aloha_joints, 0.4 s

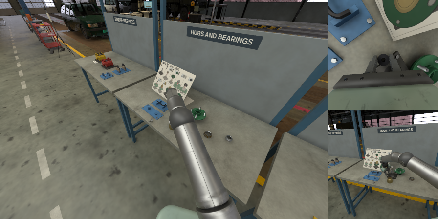R joints -32 67 -22 50 6 55 173, 744 243 24, 26 -17 -95, 45 -85 28, 35. Torso joints 539. Camera 14 170 698, 73 17 -66, 23 -97 0
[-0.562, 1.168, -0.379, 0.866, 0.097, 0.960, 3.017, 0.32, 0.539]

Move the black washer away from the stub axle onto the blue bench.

[-0.563, 1.128, -0.380, 0.881, 0.101, 0.974, 3.007, 0.00, 0.539]
